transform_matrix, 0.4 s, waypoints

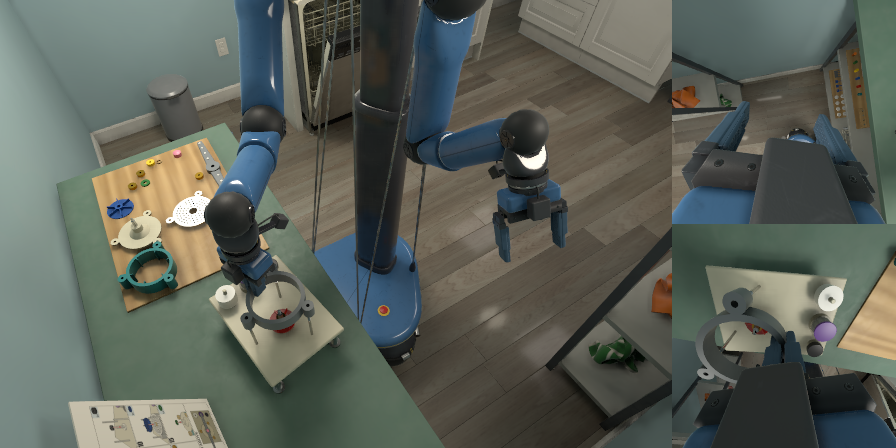R 556 54 192, 0 0 -100, -7 -100 0, 9. L 254 497 267, 24 40 -88, 66 -73 -15, 94. Base. Camera 838 447 930, -52 -35 -78, -52 86 -4
right matrix: 0.997 -0.072 -0.003 0.556 -0.072 -0.997 -0.002 0.054 -0.003 0.003 -1.000 0.192; gripper: 0.009
left matrix: 0.707 0.663 0.245 0.254 0.550 -0.734 0.399 0.497 0.444 -0.148 -0.884 0.267; gripper: 0.094
base: 0.000 0.000 0.000

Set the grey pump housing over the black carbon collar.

right matrix: 0.996 -0.094 -0.003 0.555 -0.094 -0.996 -0.003 0.054 -0.003 0.003 -1.000 0.190; gripper: 0.000
